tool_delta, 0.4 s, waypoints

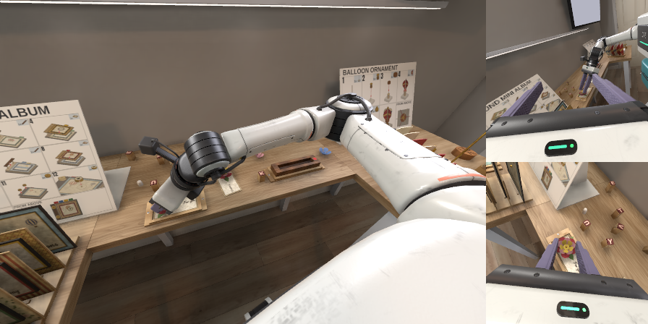R -214 368 257, -60 77 20, 31 0 95, 44. L -426 138 29, 59 7 81, 78 21 -59, 128. Base. Head -29 42. Camera 416, 0 67 74, 100 0 0

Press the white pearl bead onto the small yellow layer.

R541516494499501501497 L500500500 B500500500 E500499
